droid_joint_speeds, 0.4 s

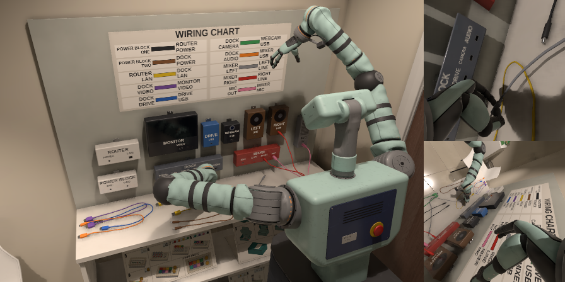R joints 141 44 -69 50 145 -116 -1, 535 -81 606, 44 -29 -85, 27 94 -19, 81, tips 13 -10 103, 18 89 104, 3 90 105. L joints 71 70 -80 106 52 -65 69, 570 296 38, 11 34 -93, -96 29 -1, 0, tips 15 -29 90, 16 -47 91, 6 -38 54. Torso joints 204. Base. Camera -504 613 921, 82 -31 -48, -35 -94 1

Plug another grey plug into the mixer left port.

[-0.01, 0.00, 0.00, 0.00, -0.01, 0.01, 0.00, 0.00, 0.000, 0.000, 0.000, 0.000, 0.000, 0.000, 0.000, 0.000, 0.000, 0.38, 0.27, 0.04, 0.25, 0.55, -0.22, -0.14, 1.00, 0.000, -0.006, -0.002, 0.001, 0.004, -0.003, 0.000, 0.000, -0.003, 0.002, 0.000, 0.000, 0.000]
